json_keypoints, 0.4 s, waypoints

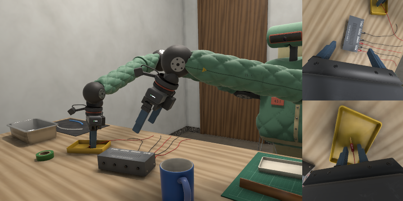R 992 -502 20, 11 -5 -99, -43 -90 0, 29. L 1009 -177 155, 17 -49 -86, -94 -33 0, 97. Camera 1499 317 336, -72 -68 -16, -68 73 -5
{"right": {"points": [979.5, -495.6, 139.5, 1002.7, -480.3, 20.2, 981.8, -524.1, 20.4]}, "left": {"points": [988.5, -118.8, 258.0, 953.7, -196.5, 155.3, 1063.7, -157.6, 154.8]}}

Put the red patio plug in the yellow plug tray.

{"right": {"points": [979.7, -496.0, 188.7, 1002.9, -480.7, 69.5, 981.9, -524.5, 69.7]}, "left": {"points": [988.7, -118.8, 258.0, 953.7, -196.5, 155.3, 1063.7, -157.8, 154.8]}}
